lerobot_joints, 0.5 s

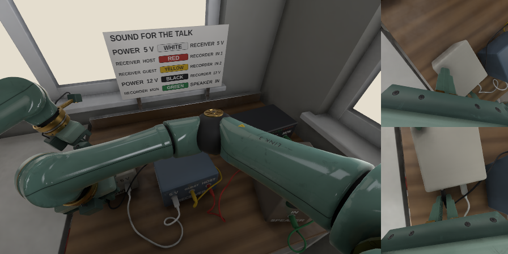R joints 87 0 -87 91 102 -128 136, 486 45 832, 29 -15 -95, -7 -99 14, 11. L joints 94 17 -78 65 121 -98 21, 619 51 880, -1 -31 -95, -81 -55 18, 0. Torso joints 228. Base. Head -28 41. Camera 186 -40 1269, 66 -36 -66, -48 -88 0
{"right_j1.pos": 86.9, "right_j2.pos": -0.4, "right_j3.pos": -87.0, "right_j4.pos": 90.6, "right_j5.pos": 102.4, "right_j6.pos": -127.5, "right_j7.pos": 136.4, "right_grip.pos": 10, "left_j1.pos": 93.8, "left_j2.pos": 16.9, "left_j3.pos": -78.5, "left_j4.pos": 65.0, "left_j5.pos": 120.8, "left_j6.pos": -97.6, "left_j7.pos": 21.4, "left_grip.pos": 0, "t1.pos": 227.5, "forward.pos": 0.0, "left.pos": 0.0, "turn_left.pos": 0.0, "pan.pos": -28.4, "tilt.pos": 41.2}

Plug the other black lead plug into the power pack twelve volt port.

{"right_j1.pos": 86.5, "right_j2.pos": 0.2, "right_j3.pos": -86.8, "right_j4.pos": 90.7, "right_j5.pos": 101.0, "right_j6.pos": -127.1, "right_j7.pos": 135.4, "right_grip.pos": 0, "left_j1.pos": 92.5, "left_j2.pos": 16.3, "left_j3.pos": -78.7, "left_j4.pos": 63.5, "left_j5.pos": 119.9, "left_j6.pos": -96.9, "left_j7.pos": 20.1, "left_grip.pos": 0, "t1.pos": 226.7, "forward.pos": 0.0, "left.pos": 0.0, "turn_left.pos": 0.0, "pan.pos": -28.3, "tilt.pos": 41.2}
